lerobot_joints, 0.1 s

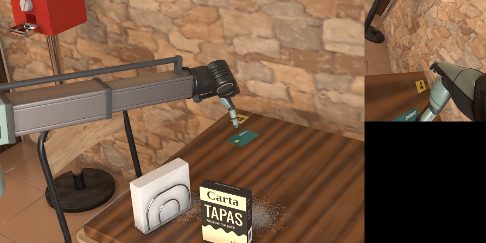R joints -67 83 210 210 38 -50 -83, 323 887 49, 20 28 -94, -62 78 11, 96, tips 16 -37 107, 21 130 107, 4 130 109, -13 131 105. Torso joints 577. Camera 1129 -409 867, -54 69 -48, 81 58 -7
{"j1.pos": -67.3, "j2.pos": 82.8, "j3.pos": 210.0, "j4.pos": 210.0, "j5.pos": 37.6, "j6.pos": -50.1, "j7.pos": -82.8, "grip.pos": 100, "thumb_x.pos": 15.5, "thumb_y.pos": -36.6, "thumb_z.pos": 106.5, "index_x.pos": 21.3, "index_y.pos": 129.8, "index_z.pos": 106.8, "middle_x.pos": 3.8, "middle_y.pos": 130.4, "middle_z.pos": 108.5, "ring_x.pos": -12.7, "ring_y.pos": 130.5, "ring_z.pos": 104.7, "t1.pos": 576.8}

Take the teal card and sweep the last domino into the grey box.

{"j1.pos": -67.3, "j2.pos": 82.4, "j3.pos": 213.0, "j4.pos": 213.0, "j5.pos": 37.8, "j6.pos": -49.7, "j7.pos": -83.1, "grip.pos": 100, "thumb_x.pos": 15.8, "thumb_y.pos": -36.6, "thumb_z.pos": 106.5, "index_x.pos": 21.0, "index_y.pos": 129.2, "index_z.pos": 107.6, "middle_x.pos": 3.8, "middle_y.pos": 130.5, "middle_z.pos": 108.6, "ring_x.pos": -12.6, "ring_y.pos": 131.3, "ring_z.pos": 104.4, "t1.pos": 576.8}
